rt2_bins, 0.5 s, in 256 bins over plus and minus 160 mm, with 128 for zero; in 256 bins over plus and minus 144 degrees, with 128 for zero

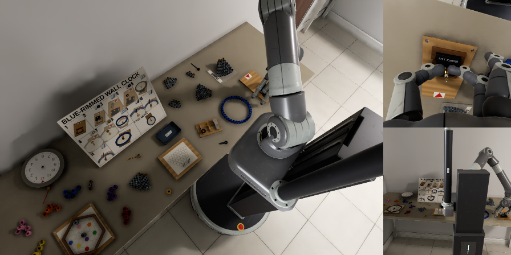R 244 -422 34, 2 3 -100, -3 100 3, 4, tips 0 -16 158, 30 94 176, 0 11 161, -30 94 176. Base. Camera 139 482 1049, 23 -37 -90, -75 -66 8

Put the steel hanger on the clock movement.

0 128 128 164 127 129 128 209 128 121 127 128 145 117 128 139 127 128 146 117 128 128 128
